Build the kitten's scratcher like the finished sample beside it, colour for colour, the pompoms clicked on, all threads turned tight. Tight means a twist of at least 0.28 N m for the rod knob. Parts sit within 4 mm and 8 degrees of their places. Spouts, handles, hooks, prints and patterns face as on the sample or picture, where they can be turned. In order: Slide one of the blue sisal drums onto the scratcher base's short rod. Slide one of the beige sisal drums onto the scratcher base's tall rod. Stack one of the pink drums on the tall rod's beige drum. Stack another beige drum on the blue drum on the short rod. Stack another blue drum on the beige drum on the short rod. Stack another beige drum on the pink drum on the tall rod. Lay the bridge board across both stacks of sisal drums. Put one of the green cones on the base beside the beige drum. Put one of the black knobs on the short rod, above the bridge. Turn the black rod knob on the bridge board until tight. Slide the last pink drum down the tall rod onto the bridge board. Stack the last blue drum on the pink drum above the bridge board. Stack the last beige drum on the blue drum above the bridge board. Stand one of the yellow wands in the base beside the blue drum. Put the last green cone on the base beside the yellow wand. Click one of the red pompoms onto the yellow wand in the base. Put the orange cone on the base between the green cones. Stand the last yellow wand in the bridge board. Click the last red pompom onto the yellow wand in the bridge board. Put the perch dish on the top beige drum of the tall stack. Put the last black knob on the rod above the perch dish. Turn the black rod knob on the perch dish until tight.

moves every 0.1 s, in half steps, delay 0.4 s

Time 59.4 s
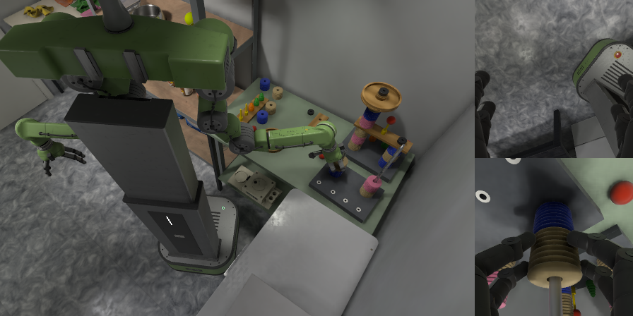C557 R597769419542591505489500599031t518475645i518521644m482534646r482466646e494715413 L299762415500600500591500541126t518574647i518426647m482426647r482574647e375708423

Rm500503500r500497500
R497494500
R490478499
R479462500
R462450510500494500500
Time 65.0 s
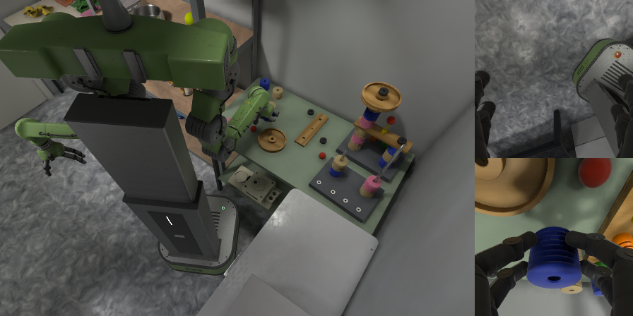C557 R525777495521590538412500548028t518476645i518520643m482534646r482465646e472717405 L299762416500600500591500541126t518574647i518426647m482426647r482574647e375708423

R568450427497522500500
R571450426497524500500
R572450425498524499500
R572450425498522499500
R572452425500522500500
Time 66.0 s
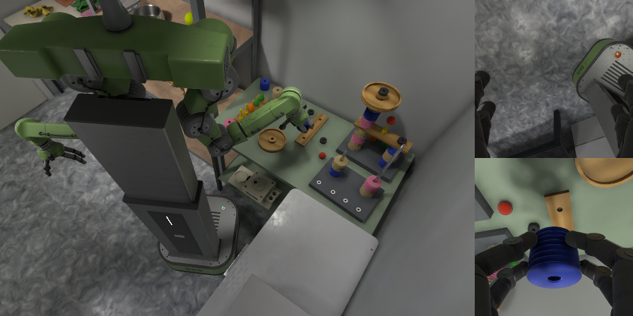C557 R562749456533590527438499579028t518476645i518520643m482534646r482465646e473713411 L299762415500600500591500541126t518574647i518426647m482426647r482574647e375708423

R573458423498522499500
R572462422500522500500
R568468427500520500500
R560480436498518499500
R541504456498514499500
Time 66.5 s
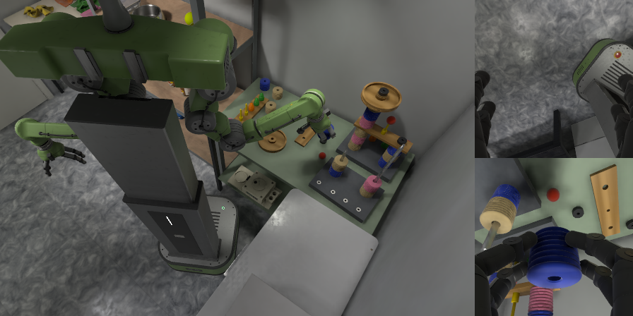C557 R580737437538590520455499589028t518476645i518519643m482534646r482465646e487711414 L299762415500600500591500541126t518574647i518426647m482426647r482574647e375708423

R520520477
R505518491
hold
R499498502
hold
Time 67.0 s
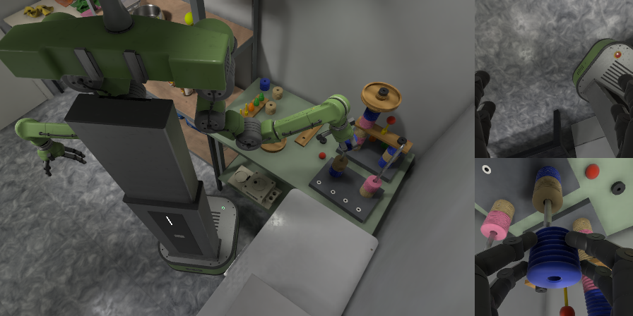C557 R597732420541590513470499595027t518476645i518519643m482534646r482465646e501707412 L299762415500600500591500541126t518574647i518426647m482426647r482574647e375708423

hold
R500510500
R500520500500502500500
R499528502
R499530502
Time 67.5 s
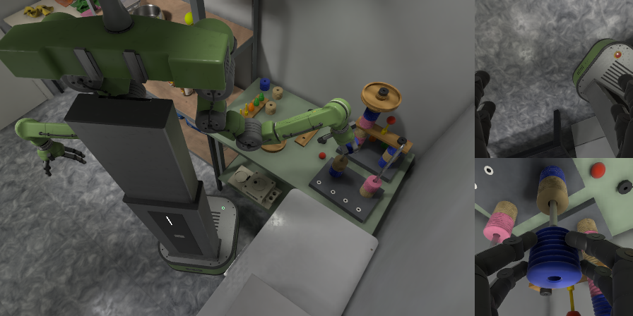C557 R597734419541590513471500596027t518476645i518519643m482534646r482465646e501708412 L299762415500600500591500541126t518574647i518426647m482426647r482574647e375708423

R497538500
R498546499
R498556499
R500562500
R497556500
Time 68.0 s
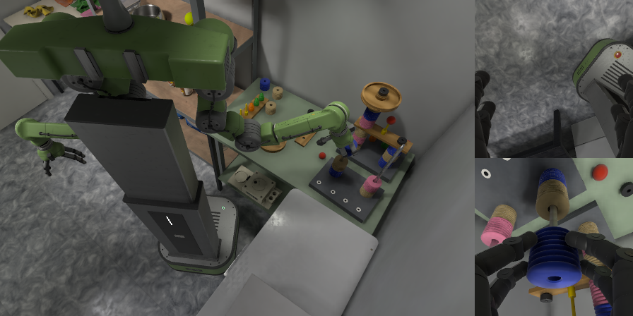C557 R598739419541590512472500596027t518476645i518519643m482534646r482465646e500709412 L299762415500600500591500541126t518574647i518426647m482426647r482574647e375708423

R498542499
R498522499
hold
hold
hold
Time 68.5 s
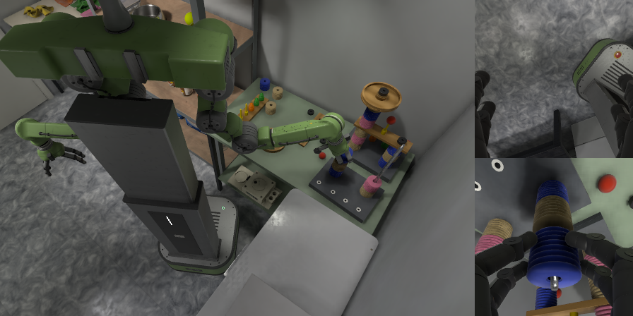C557 R598753419541590512472500596027t518476645i518519643m482534646r482465646e497713412 L299762415500600500591500541126t518574647i518426647m482426647r482574647e375708423

hold
Rt500498500i500502501m500487498r500513498
Rt500492501i500510502m500495499r500505499
Rt500486502i500518503m500503500r500497500
Rt500486501i500519502m500506500r500494500
Rt500491501m500506500r500494500
R500498500i500506500
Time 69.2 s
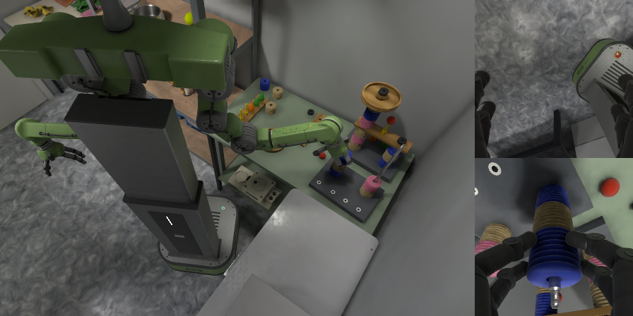C557 R598756419541590512472500596030t518475645i518521644m482535646r482465646e496713412 L299762415500600500591500541126t518574647i518426647m482426647r482574647e375708423

R497496500m500502500
R491482498
R483466498
R468452507
R455452525500498500500
